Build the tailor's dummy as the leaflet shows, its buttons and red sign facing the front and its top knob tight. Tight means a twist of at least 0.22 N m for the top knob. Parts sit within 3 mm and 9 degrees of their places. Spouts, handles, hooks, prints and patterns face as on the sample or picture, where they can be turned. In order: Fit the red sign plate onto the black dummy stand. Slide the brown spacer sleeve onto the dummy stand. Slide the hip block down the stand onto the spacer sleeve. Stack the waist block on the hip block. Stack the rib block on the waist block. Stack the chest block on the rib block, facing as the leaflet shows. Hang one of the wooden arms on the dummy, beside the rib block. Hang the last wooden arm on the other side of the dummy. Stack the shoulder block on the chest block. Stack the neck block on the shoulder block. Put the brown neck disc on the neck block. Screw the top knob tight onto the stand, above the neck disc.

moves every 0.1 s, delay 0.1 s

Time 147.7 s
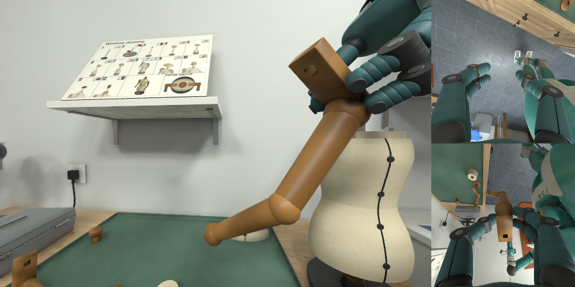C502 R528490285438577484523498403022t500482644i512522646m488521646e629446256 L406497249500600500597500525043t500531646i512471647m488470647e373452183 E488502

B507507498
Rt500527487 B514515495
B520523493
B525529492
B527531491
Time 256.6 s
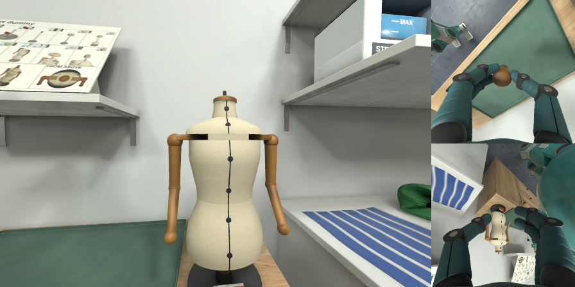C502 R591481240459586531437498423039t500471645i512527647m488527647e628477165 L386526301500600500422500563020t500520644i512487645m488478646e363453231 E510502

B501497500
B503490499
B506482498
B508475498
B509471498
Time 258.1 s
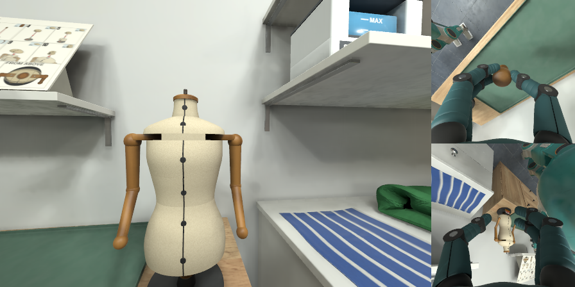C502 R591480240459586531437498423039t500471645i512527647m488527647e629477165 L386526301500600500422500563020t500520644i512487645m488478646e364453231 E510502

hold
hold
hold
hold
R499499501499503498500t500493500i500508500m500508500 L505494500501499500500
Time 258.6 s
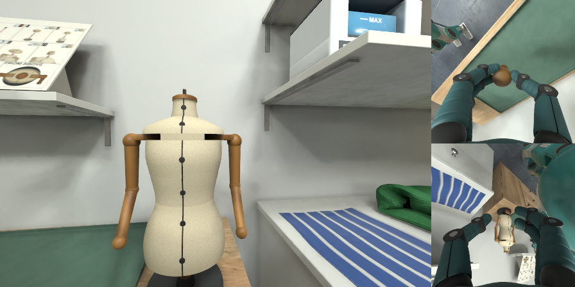C502 R591481240459586531437498423039t500471645i512527647m488527647e628477165 L386526301500600500422500563020t500520644i512487645m488478646e363453231 E510502

R497499502498507496500t500485500i500515500m500516500 L510487501501498500500
R494503506495513494500i500514500 L520481502501496500500
R492507512491519492500 L529478504500493499500t500473487i500518492m500528487
R491510517487524491500t500496500 L537474506500491499500
R490512519484527491500 L542472507500489499500
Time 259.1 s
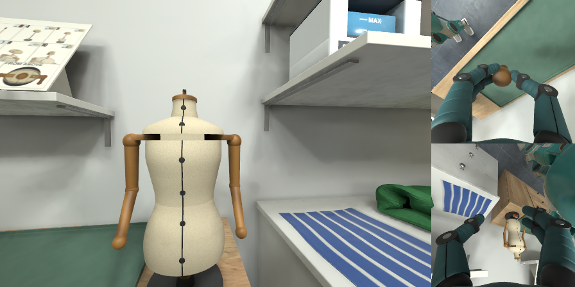C502 R590482243473591530423498436067t500458645i512541647m488542647e630470169 L394518302501600501418500558020t500520644i512487645m488478646e364453233 E510502

R489513520483528492500 L545470508500486499500
R489513520482529494500 L546470508499484499500
R490512520482529496500 L546470509499483499500
R490513521481529498500 L545471509500481499500
R489514521481529500500e491477548 L546471510500481499500e523500541
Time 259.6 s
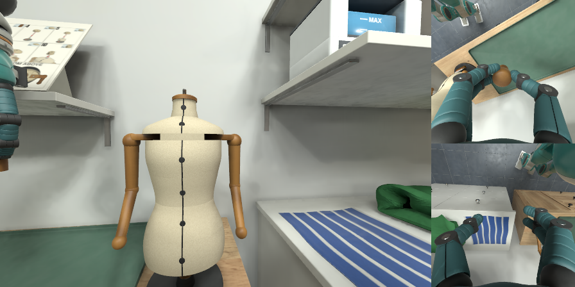C502 R584489253496600506402497483070t500456645i512542647m488543647e631450192 L418502306501600501406501535020t500520644i512487645m488478646e368458251 E510502

R488515520481529502500 L546471510500481499500e528494540
R488515520481529504500 L545470510500483499500e531486534
R487517520481528506500 L544470509500486499500e532477527
R487517520483528508500 L543468510500490499500e534470521
R487517520484529510500 L542466511500493499500e536466516
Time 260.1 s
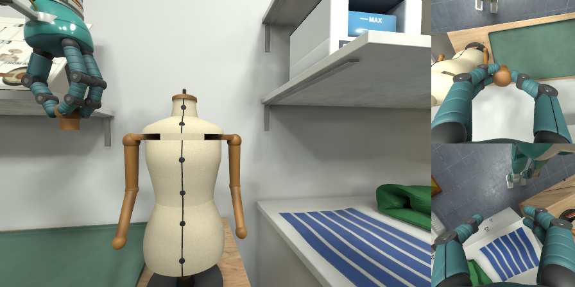C502 R578497263487595473407497536070t500456645i512542647m488543647e626442215 L442486311502600501400502504020t500520644i512487645m488478646e383453271 E510502

R487517519485529512500 L541464511500495499500e538465512
R487518519486528513500 L541464511500496499500e541463508
R487517519487528515500 L541465511500496499500e543463503
R487516519489528516500 L540466511500496500500e545464499
R484513520491528517500 L540472511501497500500e547468497
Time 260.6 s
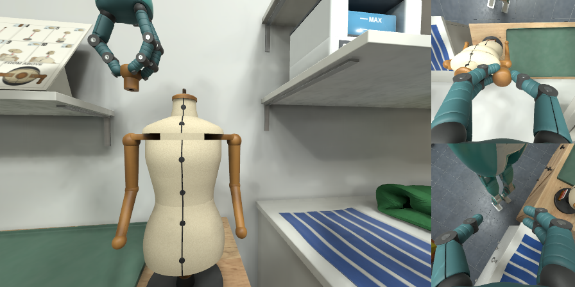C502 R569506273450579464439497579070t500456645i512542647m488543647e625446225 L465467317503600501400503494020t500520644i512487645m488478646e404434277 E510502

R479510522493528518500 L539482512501497500500e546475497
R472503525495528519500 L532492512e537486500
R466496527496527519500 L524500510500498499500
R460491530498527519500 L513505507
R457489531500527519500 L505505503
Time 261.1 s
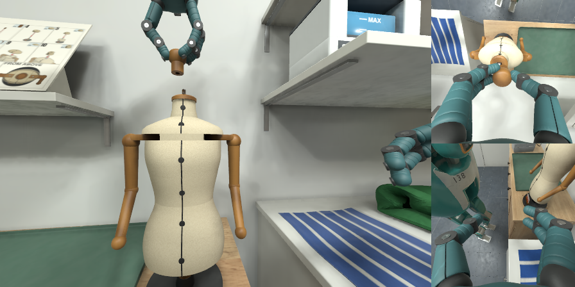C502 R555509287415552490487498599070t500456645i512542647m488543647e627453225 L483459324502600501401503488020t500520644i512487645m488478646e426423277 E510502

R457486529502525518500 L501503501
R457483526504523516500 Li500517493m500528486
R456480522504520514500
R455477519504517512500
R456474515505514509500
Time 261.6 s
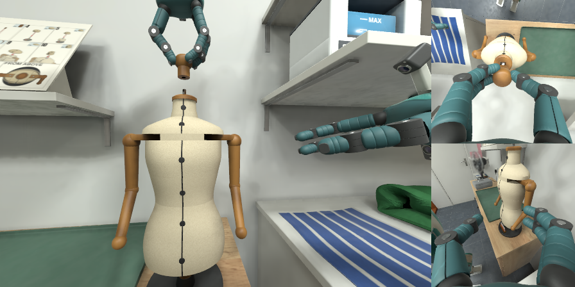C502 R530500304409522534535499594070t500456645i512542647m488543647e628463230 L484461324503600502401503488020t500520644i512487645m488478646e427424278 E510502

R457474512505512507500
R457473512505511507500
R457473514505512507500
R462475514505511507500
R468480514504509506500
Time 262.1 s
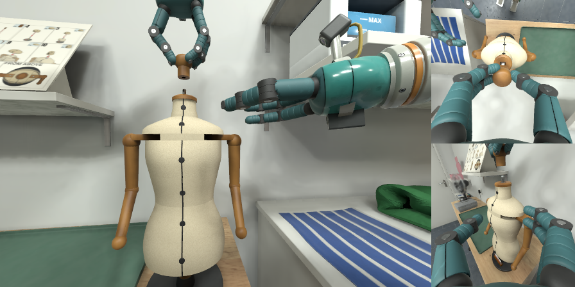C502 R507486312417507555555499584070t500456645i512542647m488543647e620489246 L484461324503600502401503488020t500520644i512487645m488478646e427424278 E510502

R477487511502506504500
R486494507
R494498504501501500500
hold
hold
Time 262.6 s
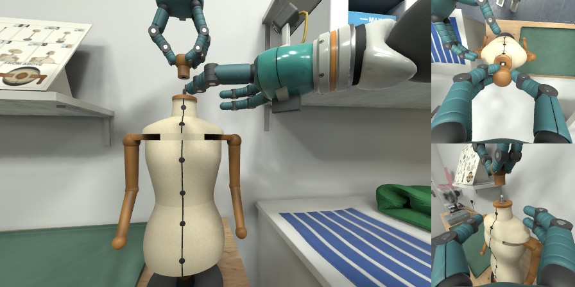C502 R499481316421502561561499579070t500456645i512542647m488543647e613496253 L484460324503600502401503488020t500520644i512487645m488478646e427424278 E510502

L500503501
L501506502499501501500
L501508503
R500500500 L501507503499501501500
L500504501499501500500
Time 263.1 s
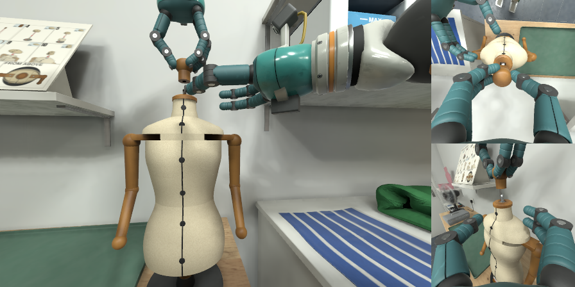C502 R499481316421502561561499579070t500456645i512542647m488543647e613496253 L485463325502600501401502489020t500520644i512487645m488478646e427425279 E510502

hold
L500500500
hold
R500500500
L500502500
L500503500
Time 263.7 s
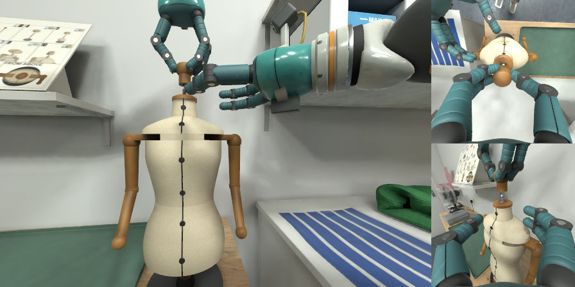C502 R499481316421502561561499579070t500456645i512542647m488543647e613496253 L485464326502600500401502490020t500520644i512487645m488478646e428426279 E510502

L500504500499500499500
L500505500
L499506500
L499505500
L500504500
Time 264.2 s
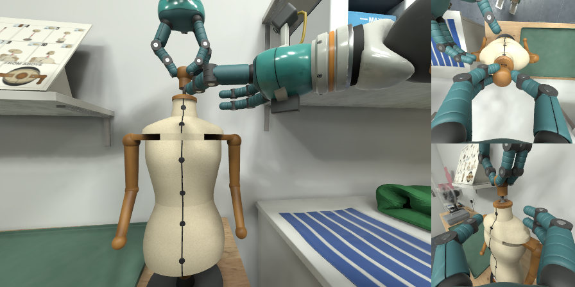C502 R499481316421502561561499579070t500456645i512542647m488543647e613496253 L485466325503600499401503490020t500520644i512487645m488478646e427426280 E510502

L500504500
L500505500
L500505500
L500504500
L501503500
